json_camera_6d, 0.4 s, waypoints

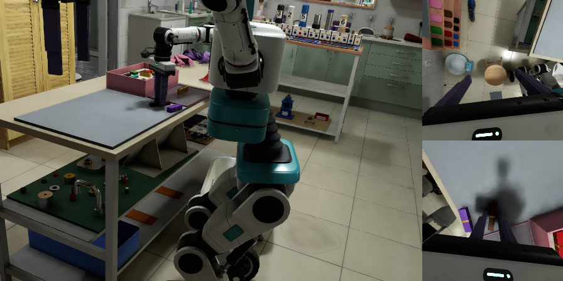R -208 -162 1572, -10 92 38, -60 -36 71, 31. L -287 -162 789, -10 92 38, 8 -38 92, 128. Base. Camera 508, 10 -92 -38
{"right": {"position": [-0.208, -0.162, 1.572], "rotation": [-0.795, 0.157, -0.587, -0.599, -0.362, 0.714], "gripper": 0.031}, "left": {"position": [-0.287, -0.162, 0.789], "rotation": [-0.992, -0.126, 0.032, 0.077, -0.377, 0.923], "gripper": 0.128}, "base": [0.000, 0.000, 0.000]}

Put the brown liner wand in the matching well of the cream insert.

{"right": {"position": [-0.207, -0.162, 1.572], "rotation": [-0.791, 0.160, -0.590, -0.603, -0.362, 0.711], "gripper": 0.013}, "left": {"position": [-0.287, -0.162, 0.789], "rotation": [-0.992, -0.126, 0.032, 0.077, -0.377, 0.923], "gripper": 0.128}, "base": [0.000, 0.000, 0.000]}
